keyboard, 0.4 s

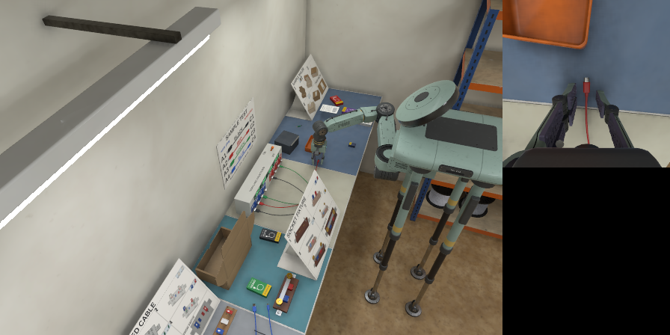R 280 1497 1546, 0 100 0, 95 0 -31, 33. Base. Camera 1517, -6 70 71, 100 8 0

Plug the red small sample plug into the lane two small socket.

> f2 x33
